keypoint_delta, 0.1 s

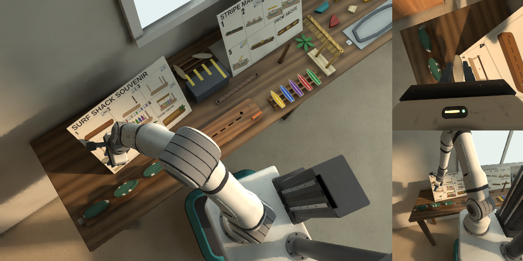R -321 1025 212, -46 87 -16, -35 -2 94, 26. Base. Camera 1184, -1 96 30, 100 1 0

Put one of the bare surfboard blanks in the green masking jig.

R464529465511500494506501482 B500500500
